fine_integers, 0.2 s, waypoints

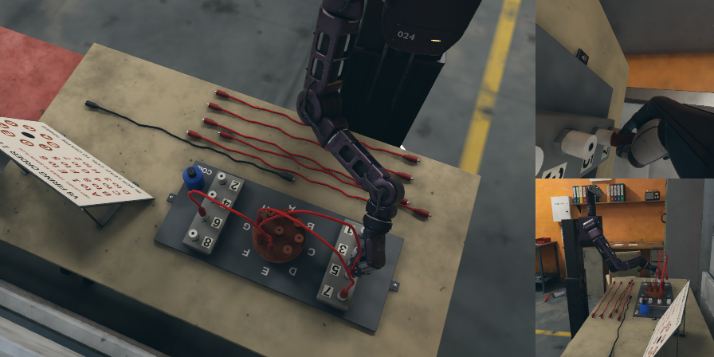R 553 -28 87, 43 -55 -71, 80 60 2, 2, tips 7 31 103, 12 54 107, 6 38 53, -9 36 47, -18 35 43. Base. Camera 854 -160 1178, -40 -10 -91, -22 98 -1
55342,-2751,8705,10835,21434,-4182,161,679,3141,10316,1241,5367,10689,575,3757,5269,-852,3620,4707,-1839,3482,4302,0,0,0

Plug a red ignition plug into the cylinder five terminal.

55593,-2594,8813,10875,21545,-4379,0,1379,4641,9716,1641,3068,9689,575,3657,5669,-852,3520,5008,-1838,3482,4502,2,7,2
